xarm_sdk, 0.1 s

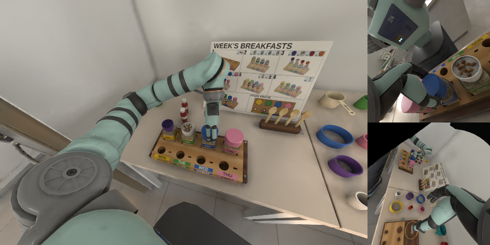R 466 -514 1185, 0 0 -100, 39 92 0, 64, tips 12 1 105, 18 78 105, 4 78 105. L 411 137 913, 0 -1 -100, 86 50 0, 52, tips 13 -7 104, 18 -71 105, 4 -71 105. Base. Head 33 40. Camera 179 45 1278, 48 42 -77, 53 -84 -12
right.set_servo_cartesian([465.6, -514.4, 1184.8, 180.0, 0.0, 157.1])
right.set_gripper_position(675)
right.move_thumb(12.3, 1.2, 104.8)
right.move_index(18.3, 77.7, 105.5)
right.move_middle(3.8, 77.8, 105.2)
left.set_servo_cartesian([411.3, 137.5, 912.7, -179.8, 0.3, 120.2])
left.set_gripper_position(546)
left.move_thumb(13.0, -6.9, 104.3)
left.move_index(17.6, -71.4, 105.3)
left.move_middle(3.8, -71.2, 105.1)
base.move(0.0, 0.0, 0.0)
head.move(33.1, 40.2)

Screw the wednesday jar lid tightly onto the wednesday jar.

right.set_servo_cartesian([465.8, -514.4, 1184.7, 180.0, 0.0, 157.1])
right.set_gripper_position(676)
right.move_thumb(11.8, 1.3, 104.8)
right.move_index(18.4, 77.9, 105.4)
left.set_servo_cartesian([411.6, 137.6, 911.5, -179.8, 0.2, 120.2])
left.set_gripper_position(570)
left.move_thumb(13.0, -5.9, 104.3)
left.move_index(17.6, -72.4, 105.3)
left.move_middle(3.8, -72.2, 105.1)
base.move(0.0, -0.1, 0.0)
